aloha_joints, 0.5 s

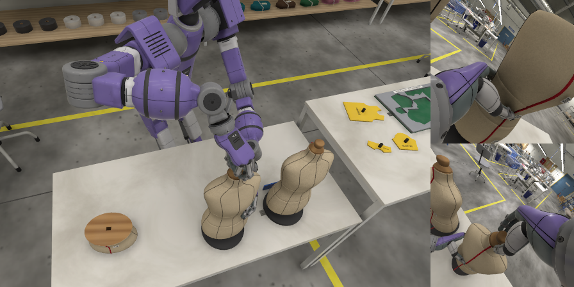R joints -25 118 53 111 81 -63 53, 515 -278 1149, -1 -1 -100, 100 -7 -1, 35, tips 15 22 125, 24 72 126, 6 72 126, -10 40 65. L joints 55 -4 -53 59 90 -16 13, 520 -254 912, -15 -96 -25, -99 15 0, 88, tips 15 0 125, 21 -106 124, 4 -101 126, -12 -104 122. Torso joints 476. Base. Camera 715 -674 1788, -36 51 -78, 76 65 7
[0.960, -0.072, -0.916, 1.024, 1.573, -0.287, 0.231, 0.92, 0.015, 0.000, 0.125, 0.021, -0.106, 0.124, 0.004, -0.101, 0.126, -0.012, -0.104, 0.122, -0.431, 2.059, 0.927, 1.939, 1.414, -1.104, 0.929, 0.37, 0.015, 0.022, 0.125, 0.024, 0.072, 0.126, 0.006, 0.072, 0.126, -0.010, 0.040, 0.065, 0.476, 0.000, 0.000, 0.000]

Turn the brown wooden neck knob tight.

[0.964, -0.072, -0.920, 1.022, 1.568, -0.285, 0.238, 0.77, 0.016, -0.033, 0.123, 0.022, -0.094, 0.128, 0.004, -0.092, 0.126, -0.013, -0.100, 0.123, -0.613, 2.027, 1.076, 1.602, 2.128, -1.050, -0.523, 0.37, 0.015, 0.022, 0.125, 0.024, 0.072, 0.126, 0.006, 0.072, 0.126, -0.010, 0.040, 0.066, 0.476, 0.000, 0.000, 0.000]
